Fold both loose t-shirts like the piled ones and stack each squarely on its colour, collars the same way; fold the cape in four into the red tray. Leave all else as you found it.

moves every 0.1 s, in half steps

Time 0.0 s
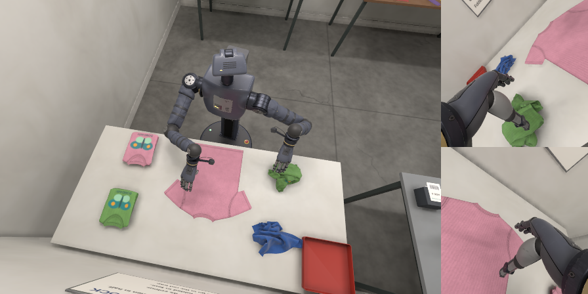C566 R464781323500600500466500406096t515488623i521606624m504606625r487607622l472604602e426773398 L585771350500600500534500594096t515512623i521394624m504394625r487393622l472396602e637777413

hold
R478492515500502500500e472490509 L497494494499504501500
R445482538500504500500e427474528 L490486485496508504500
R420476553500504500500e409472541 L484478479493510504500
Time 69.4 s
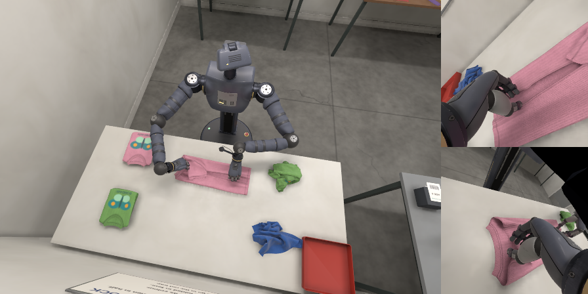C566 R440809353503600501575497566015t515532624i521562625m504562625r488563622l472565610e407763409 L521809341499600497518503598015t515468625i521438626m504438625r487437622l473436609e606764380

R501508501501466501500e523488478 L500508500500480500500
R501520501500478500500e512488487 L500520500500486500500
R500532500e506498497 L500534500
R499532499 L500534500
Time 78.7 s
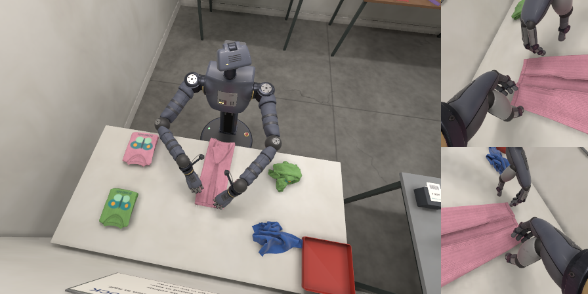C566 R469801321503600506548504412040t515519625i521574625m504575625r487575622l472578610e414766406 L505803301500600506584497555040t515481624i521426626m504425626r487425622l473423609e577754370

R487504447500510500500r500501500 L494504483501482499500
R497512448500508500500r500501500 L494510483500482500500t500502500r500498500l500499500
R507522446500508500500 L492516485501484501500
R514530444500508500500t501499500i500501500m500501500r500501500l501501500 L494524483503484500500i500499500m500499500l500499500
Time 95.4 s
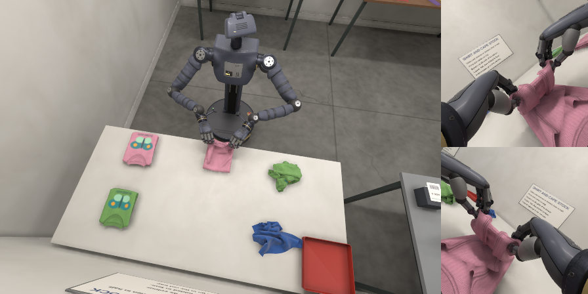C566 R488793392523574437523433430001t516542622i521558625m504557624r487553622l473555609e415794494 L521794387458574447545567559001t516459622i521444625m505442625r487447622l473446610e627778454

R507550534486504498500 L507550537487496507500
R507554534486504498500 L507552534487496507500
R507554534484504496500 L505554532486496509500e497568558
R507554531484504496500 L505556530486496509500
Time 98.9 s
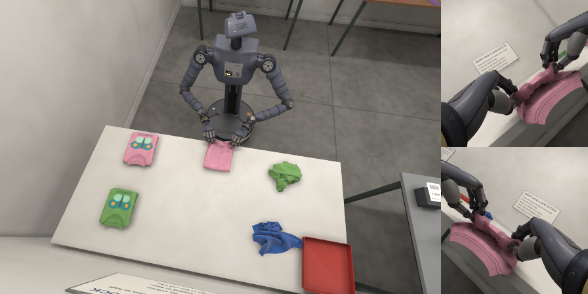C566 R490810402522562425517422441001t516542622i522558625m504557624r487553622l473555609e429815517 L523811397454562436536579550001t516459622i521444625m505442625r487447622l473446610e626802475

R500498500511502502500t499499500i499498499m500501500r500503500l499503500 L499498499510498493500t500500501i500501499m499500500r500496500l500496500
R500498500513502504500t499494502i499501500m500503501r500507500l500506500 L499496499511498491500t499505501i500497500m500498500r500493500l500494500
R500498500513502504500t499490502i500504501m500505501r500509500l499509500 L499498501511498491500t499509502i500494501m500495501r501492499l500494499
R500496500513502504500t499490502i500505501r500507500l500507500 L499498501513498493500t500510501i500493500r500493500l500493500
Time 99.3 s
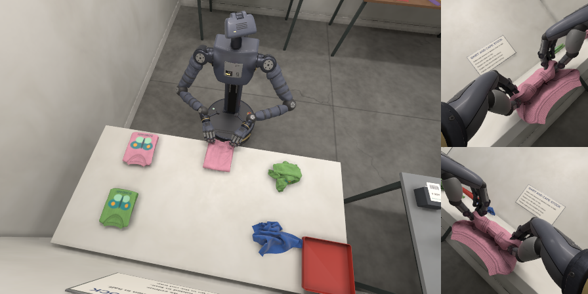C566 R490810402519569431518428433010t515535624i521560625m504561625r487560622l472562609e425812513 L522810397459570441539572557010t515465624i521440625m504439625r488440621l473440609e627797470

R501498501516502504500m500503500r500505500l500505500 L500498500513498493500t500507501i500495500m500496500r500495500l500494500
R501498501516502504500t500496500i500504500m500503500r500504500l500504500 L500498500511496491500t500504500i500497500m500497500r500495500l500494500
R503498503513502504500i500502500 L500498506510498493500t500503500i500497500m500497499l500496500
R500498511506502503500t500498500i500502500m500503500r500502500l500502500 L502500513506498497500t500502500m500498500l500497500
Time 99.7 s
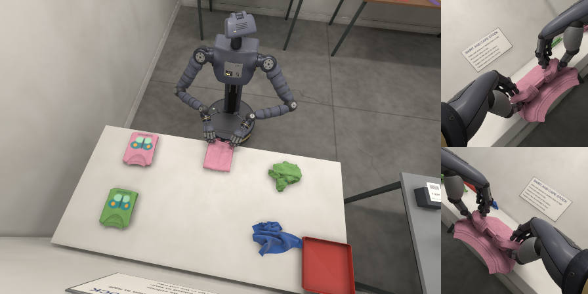C566 R490810403516576437519435426020t515529625i521564626m504564625r487565622l472567609e423808508 L523810397464576446542565563020t515471624i521435625m504435625r488435621l473433609e627793465

R502500521500504500500t500498500i500502500r500502500l500502500 L505500521t500502500m500498500r500498500l500498500
R502502532497504500500e501510525 L507500531499496501500e509506514
R504502539497504500500t500498500m500502500 L508502538496496502500i500499500r500498500l500498500
R504504539496502499500i500501500r500501500 L510504539496496502500t500501500m500499500r500499500l500499500
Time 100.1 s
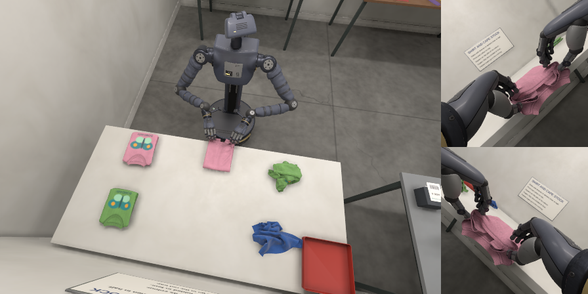C566 R491811410515575436517434427024t515527625i521566626m504566625r487567622l472569609e423810512 L524811404465575444540566563023t515472624i521434625m504434625r488433621l473431609e629794468

R504504537496502499500t500497500i500503500m500503500r500503500l500503500 L510504537496498502500t500503500i500497500m500497500r500497500l500497500
R502504530489502498500m500503500 L508504529492498506500l500497500
R501506525480502495500t500497500i500503500r500503500l500503500 L508506524485498510500t500504500i500496500m500496500r500496500l500496500
R502508524477502495500t501496500i500504500m500503500r500503500l500504500 L506508522479498513500t500504500i500496500m500496500r500497500l500496500
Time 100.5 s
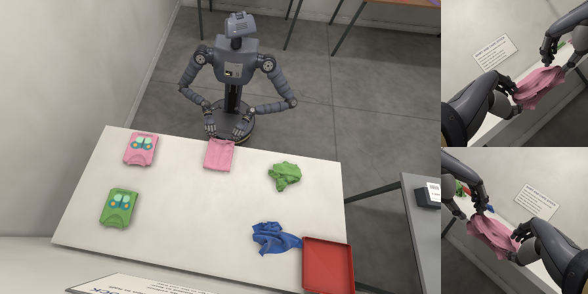C566 R491811416516568428514426434030t514524625i521569626m504569625r487570622l472572609e426815523 L526811410462568437535573558030t515476624i521430625m504430625r487429621l473428609e631799476

R502508524477502495500i500503500 L508508521478498512500t500504500i500496500m500496500r500496500l500496500
R501508523476502496500t500495500i500504500m500505500r500505500l500505500 L508508521479500511500t500504500i500496500m500496500r500496500l500496500e503524547
R501508520476502496500t500497500m500503500r500503500l500502500 L506508520481500512500t500504500i500496500m500497500r500496500l500497500e501520542
R501508517476500494500t500495500i500505500m500505500r500505500l500505500 L508510518479498513500t500505500i500496500m500496500r500496500l500496500e496522543
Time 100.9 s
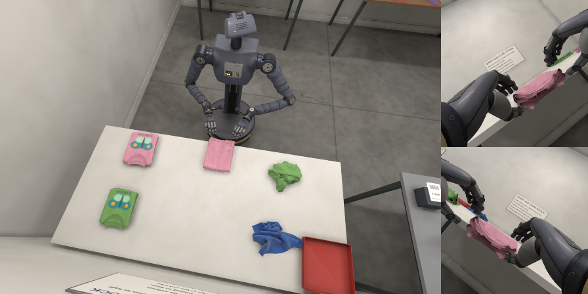C566 R491812420517553417511415448039t515520625i521574626m504574625r487574622l472576609e438821539 L527813414457554427527584546040t515480624i521425625m504426625r487425621l472423609e631804487

R501508517476500494500t500498500i500503500m500502500r500502500l501502500 L506510517478498512500i500497500r500497500
R501512517477502495500t500495500i500505500m500505500r500505500l501505500 L506510514478498512500t500505500i500496500m500495500r500496500l500495500
R499514516480502498500e685504551 L505510513481498512500m500497500l500497500
R499510510487502499500l500503500e595496521 L503506508487500507500
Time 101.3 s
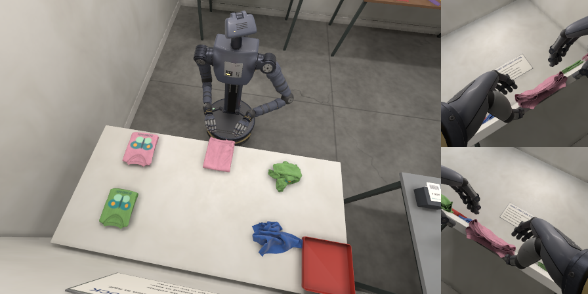C566 R491814423518539410508408461048t515515625i521579626m504579625r487579622l473581609e473825554 L529814417454539420519592534049t514485624i521421625m504421625r487421621l472418609e630808493

Re506498503
Re467502497
Re466502495
Re470502497
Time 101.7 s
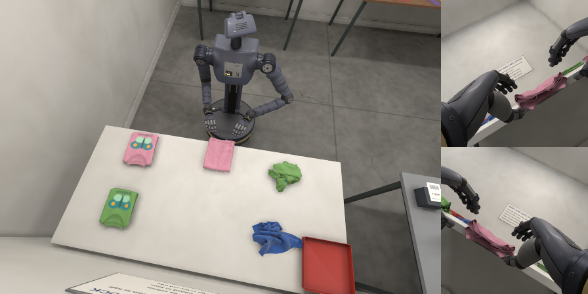C566 R491814423517538409507408462049t515515625i521579626m504579625r487580622l473582609e470825554 L528814417454538420519593533050t514486624i521421625m504421625r487420621l472418609e630808493

Re476500496
hold
Re481500496
hold
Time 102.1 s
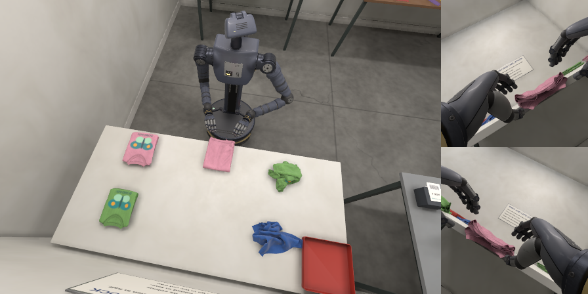C566 R491814423517538409507408462049t515515625i521579626m504579625r487580622l473582609e466825553 L528814417454538420519593533050t514486624i521421625m504421625r487420621l472418609e630808493

Re480500498
hold
Re481500496
hold
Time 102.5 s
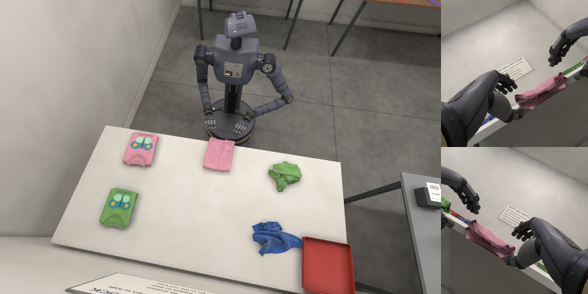C566 R491814423517538409507408462049t515515625i521579626m504579625r487580622l473582609e463825553 L528814417454538420519593533050t514486624i521421625m504421625r487420621l472418609e630808493

Re481498496
R501500501497500500500t500497500i500503500m500503500r500503500l500503500 L501500501499500501500t501503500i500497500m500497500r500497500l500497500
R499506504489500498500e476498496 L502506504490500505500
R499510507481500496500t500496500i500504500m500504500r500504500l500503500 L504512507483498509500t500504500i500496500m500496500r500496500l500496500
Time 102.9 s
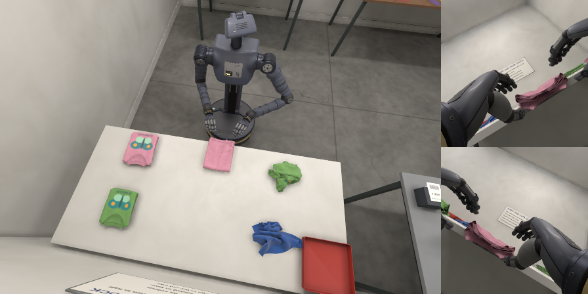C566 R491815424518533407506406468054t515512625i521581626m504582625r487582622l473585609e459825552 L529815418453533418517594528054t515488624i522419625m504418625r487418621l472416609e629809494

R496512507477502495500t500496500i500503500m500503500r500503500l500503500 L503512506481498512500t500503500i499497500m500497500r500497500l500497500
R497512506477502495500 L502510504481500512500
L500506503
Li500499500r500499500
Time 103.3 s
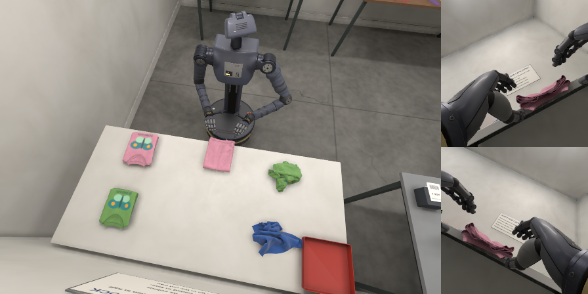C566 R491816425518521404504402479059t515509625i521584626m504584625r487584622l472587609e456825551 L529816418452521415510598518059t515490624i521416625m504416625r487416621l472413609e627810493

hold
R500500503
Rt500498500i500502500m500502500r500502500l500502500 L500502500t500502500i500498500m500498500r500498500l500498500
R500504497 L497504497
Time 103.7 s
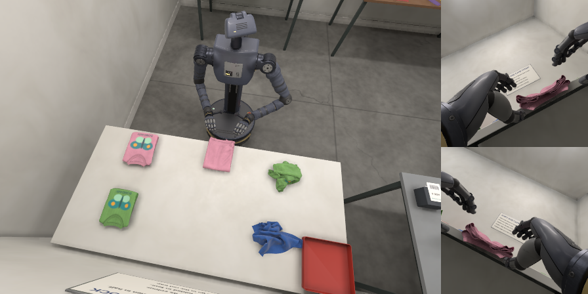C566 R491816425518521404504402479061t515508625i521585626m504585625r487585622l472589609e456825551 L529816418452521415511598518061t515491624i521415625m504415625r487414621l472411609e627810493

R498508493t500496500i500504500m500504500r500504500l500503499 L494508497t500504500i500496500m500496500r500496500l501500500
R500508492 L493508493l501498499
R500508489t500496500i500504500m500504500r500504500l500503499 L493508490t500504500i500496500m500496500r500496500l500497499
R500506489 L493506487t500503500m500497500l500497499
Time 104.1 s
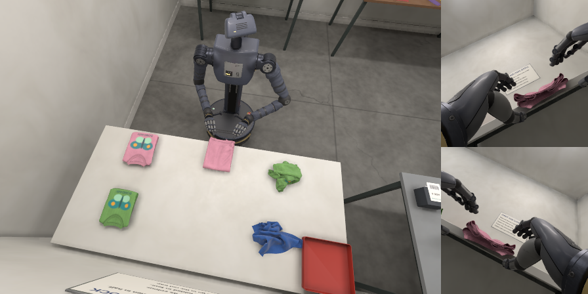C566 R490818423518521404504402479069t515505625i521589626m504589625r487589622l473589609e456825549 L528818417452521415510598518069t515495624i521411625m504411625r487410622l472409608e625811492

R500506486t500496500i500504500m500504500r500504500l499506498 L493506487t500504500i500496500m500496500r500496500l500497499
R500504486 L493504487l500497499
R499504483 L492504485
R498500479 L492502479
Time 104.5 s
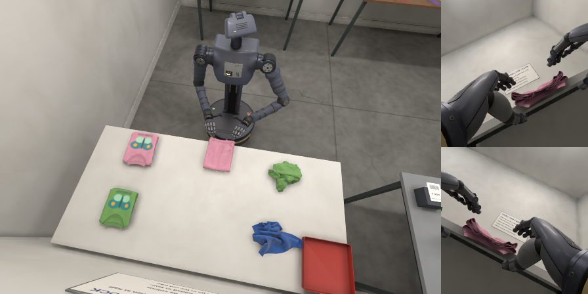C566 R490819419518521404504402479075t515501625i521592626m504592625r487593622l472594607e456826546 L526819413452521415511598518075t515498624i521408625m504408625r487407622l472405607e623812490

R498500473 L492500473
R498502468 L492500468
R499500463 L492500465
R497500462 L490500463
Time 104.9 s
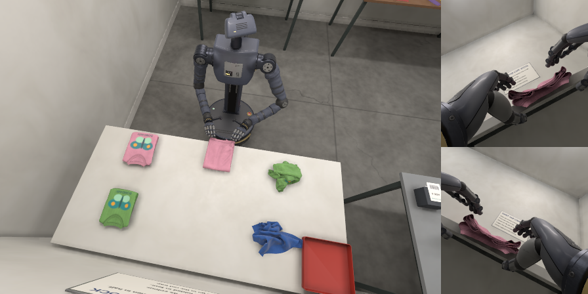C566 R490819412518521404504402479076t515501625i521592626m504592625r487593622l472594607e456826539 L524819406452521415511598518075t515498624i521408625m504408625r487407622l472405607e620812486

R498500465 L489500468
R499500475 L492500476
R499500483 L497500483
hold
